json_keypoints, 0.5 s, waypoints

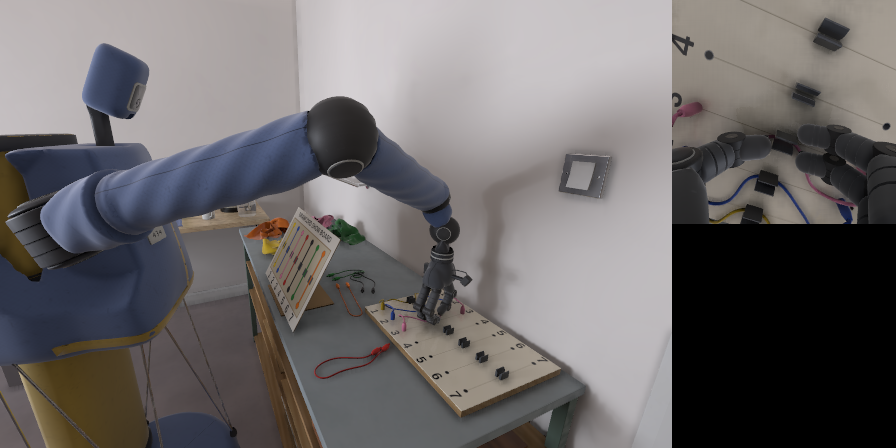R 909 -138 39, 0 0 -100, -84 -54 0, 24, tips 0 -24 159, 15 22 160, -15 23 160. Base. Camera 519 -889 566, 13 95 -29, 99 -14 -1
{"arm": {"points": [909.2, -138.2, 158.7, 927.3, -126.3, 38.6, 890.1, -150.2, 38.7], "thumb": [0.0, -24.2, 158.8], "index": [15.2, 22.3, 160.1], "middle": [-15.2, 22.9, 160.2]}, "base": [0.0, 0.0, 0.000]}

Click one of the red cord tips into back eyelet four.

{"arm": {"points": [908.4, -138.2, 143.7, 927.2, -126.1, 23.7, 889.5, -150.2, 23.8], "thumb": [0.0, -24.6, 158.9], "index": [15.2, 22.2, 160.3], "middle": [-15.2, 23.1, 160.3]}, "base": [-0.1, -0.1, 0.000]}
